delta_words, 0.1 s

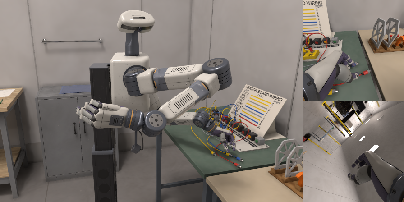R -209 257 774, -80 -25 55, -55 -8 -83, 12, tips 15 28 125, 15 66 125, 6 44 74, -10 40 66, -22 39 59. L 419 638 1243, 28 82 -50, -89 3 -46, 12, tips 15 -28 125, 15 -66 125, 6 -44 74, -10 -40 66, -21 -39 60. Base. Camera 710, 0 29 96, 100 0 0

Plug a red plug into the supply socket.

R right 0 open 1t500500500i500500500m500500500r500500500l500500500 L left 2 down 22 near 21 tipnear 4 ccw 1 open 1t500500500i500500500m500500500r500500500l501500500 B500500500
